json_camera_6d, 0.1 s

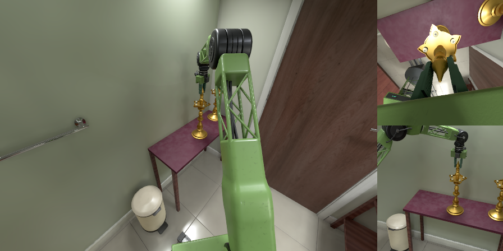R 104 -251 1028, 0 82 58, 66 -43 61, 32. Base. Head -9 35. Camera 1504, 0 -81 -58
{"arm": {"position": [0.104, -0.251, 1.028], "rotation": [-0.751, -0.383, 0.538, 0.660, -0.434, 0.613], "gripper": 0.032}, "base": [0.000, 0.000, 0.000], "head": [-0.150, 0.619]}

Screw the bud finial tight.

{"arm": {"position": [0.104, -0.251, 1.028], "rotation": [-0.472, -0.512, 0.718, 0.882, -0.272, 0.386], "gripper": 0.030}, "base": [0.000, 0.000, 0.000], "head": [-0.148, 0.620]}
